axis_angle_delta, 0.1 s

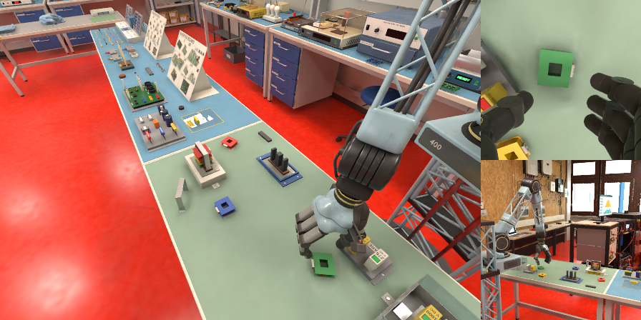R 565 79 78, 9 1 -100, 96 -25 9, 68, tips 0 -47 176, 30 44 178, 0 44 178, -30 44 178. Base. Camera 826 326 653, -15 -72 -68, -97 23 -3

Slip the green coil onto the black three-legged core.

position: 0.1 2.5 -1.5; rotation: 0.07 0.80 -0.60 4.8; thumb: 0.0 0.0 0.0; index: 0.0 0.0 0.0; middle: 0.0 0.1 0.0; ring: 0.0 0.0 0.0
base: 0.0 0.0 0.0
